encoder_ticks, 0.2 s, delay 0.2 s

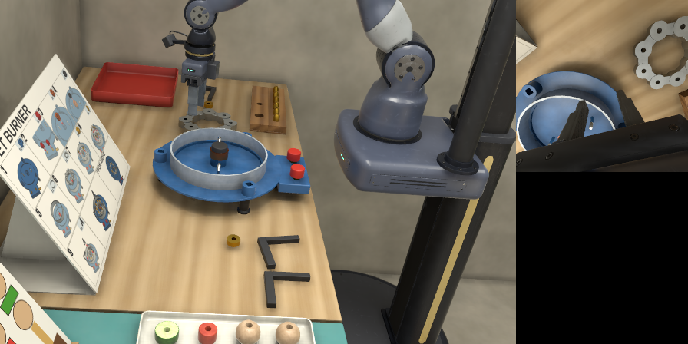R joints 5 42 88 1 50 9, 518 -35 135, 0 1 -100, -25 -97 -1, 46. Torso joints 550. Base. Camera 486 1201 701, -9 -86 -51, -99 4 11
2100,2522,3051,2054,2620,2156,46,550,0,0,2048

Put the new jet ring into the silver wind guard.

2223,2572,3033,2043,2587,2112,46,550,0,0,2048
